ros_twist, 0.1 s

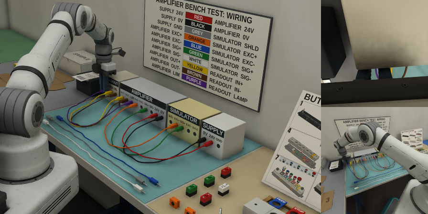R 762 125 58, -1 0 -100, -46 -89 0, 11. Base. Camera -719 -658 700, 86 31 -40, 35 -94 4

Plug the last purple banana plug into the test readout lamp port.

twist: {linear: {x: 0.000, y: 0.000, z: 0.000}, angular: {x: 0.00, y: 0.00, z: 0.00}}
gripper: {position: 0.000}
cmd_vel: {linear: {x: 0.000, y: 0.000}, angular: {z: 0.00}}
